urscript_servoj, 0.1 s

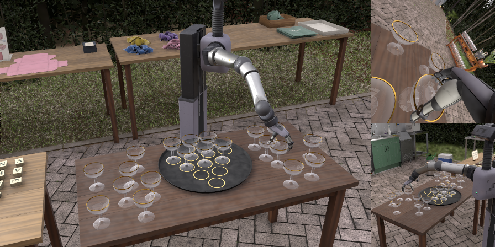R joints 102 33 -39 44 -103 46 104, 550 -549 140, -1 0 -100, 99 -12 -1, 81, tips 14 -14 102, 18 80 106, 3 81 105, -11 80 102. Torso joints 773. Base. Camera 718 -2039 1055, -35 80 -48, 92 39 -3
servoj([1.7787, 0.5787, -0.6775, 0.7615, -1.8053, 0.8043, 1.8203])
rq_move(0)
set_thumb([0.014, -0.014, 0.102])
set_index([0.018, 0.080, 0.106])
set_middle([0.003, 0.081, 0.105])
set_ring([-0.011, 0.080, 0.102])
set_torso([0.773])
set_base([0.000, 0.000, 0.0000])

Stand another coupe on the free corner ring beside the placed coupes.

servoj([1.9503, 0.5246, -0.7940, 0.8510, -1.8628, 0.8742, 1.8711])
rq_move(46)
set_thumb([0.012, 0.017, 0.107])
set_index([0.018, 0.066, 0.107])
set_middle([0.003, 0.072, 0.105])
set_ring([-0.010, 0.074, 0.103])
set_base([0.000, 0.000, 0.0004])
